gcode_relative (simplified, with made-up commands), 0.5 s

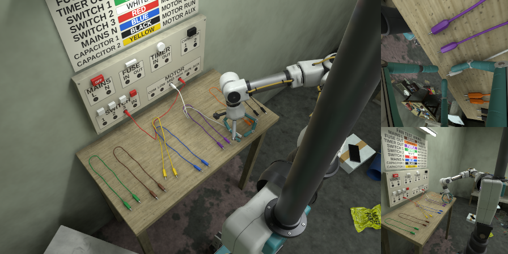R 355 -348 -3, -38 0 -93, 49 -85 -20, 33, tips 0 -22 168, 19 13 168, -20 11 167. Base. Camera -17 295 1036, 44 -41 -80, -66 -75 1

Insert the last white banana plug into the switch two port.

G91 G1 X18.0 Y-7.5 Z10.7 A18.8 B-0.1 C37.7 S32.3
M100 (index) -0.2 -1.5 -0.2
